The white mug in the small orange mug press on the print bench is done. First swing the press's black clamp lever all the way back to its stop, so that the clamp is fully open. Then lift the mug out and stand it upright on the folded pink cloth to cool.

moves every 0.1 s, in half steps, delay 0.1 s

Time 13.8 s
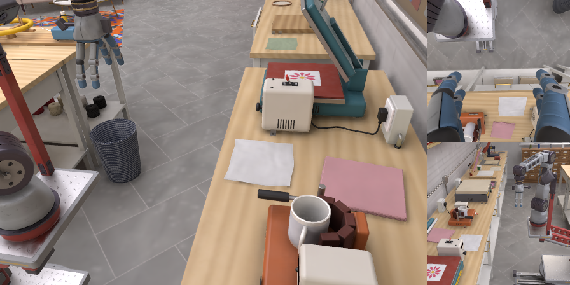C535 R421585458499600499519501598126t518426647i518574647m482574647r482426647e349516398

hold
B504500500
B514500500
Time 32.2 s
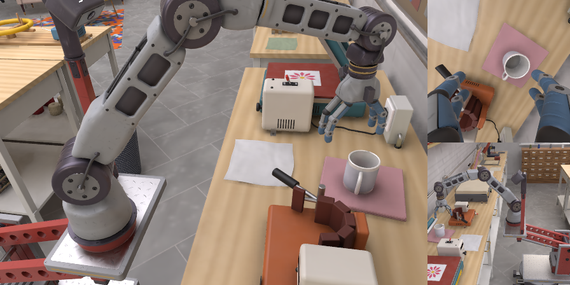C535 R579619426500600499599500517116t519434646i518566647m482566647r482434647e487540411

hold
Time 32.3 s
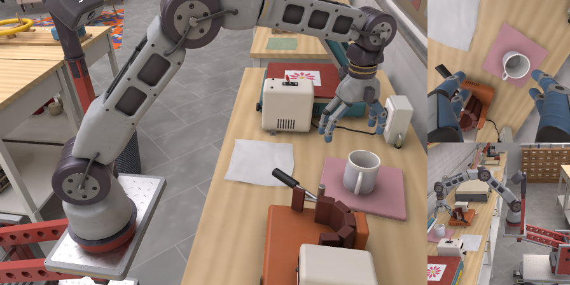C535 R579619426500600499599500517116t519434646i518566647m482566647r482434647e487540411

done
